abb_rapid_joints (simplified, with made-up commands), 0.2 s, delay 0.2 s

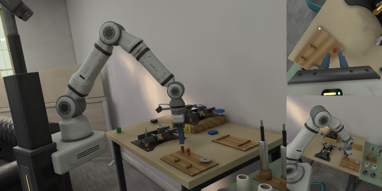R joints 65 37 108 0 36 0, 275 -468 69, 0 0 -100, 91 42 0, 28. Torso joints 544. Base. Camera -552 -961 417, 77 63 -13, 61 -78 -14
MoveAbsJ [65.4,36.8,107.8,0.4,35.5,-0.3], v10, fine, tool0;
g_MoveTo 28.0;
Set_torso [544.5];
Set_base [0.0,0.0,0.0];

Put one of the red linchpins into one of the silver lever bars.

MoveAbsJ [65.2,37.5,108.0,0.3,34.5,-0.2], v30, fine, tool0;
